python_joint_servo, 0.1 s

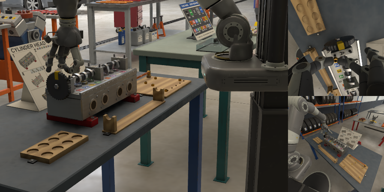R joints 8 34 12 89 -29 65 36, 669 -3 216, 4 -4 -100, 70 -71 5, 8, tips 0 -18 157, 30 95 176, 0 13 159, -30 107 171. Torso joints 806. Base. Camera 327 1646 614, 3 -96 -29, -100 -3 -1
arm.servo_j([0.140, 0.593, 0.212, 1.561, -0.498, 1.135, 0.621])
arm.gripper.move(0.008)
arm.move_thumb(0.000, -0.018, 0.157)
arm.move_index(0.030, 0.095, 0.176)
arm.move_middle(0.000, 0.013, 0.159)
arm.move_ring(-0.030, 0.107, 0.171)
torso.move(0.806)
base.move(0.000, 0.000, 0.000)

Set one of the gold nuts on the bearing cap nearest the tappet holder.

arm.servo_j([0.143, 0.601, 0.218, 1.574, -0.497, 1.110, 0.603])
arm.gripper.move(0.000)
arm.move_thumb(0.000, -0.014, 0.155)
arm.move_middle(0.000, 0.007, 0.157)
arm.move_ring(-0.030, 0.106, 0.171)
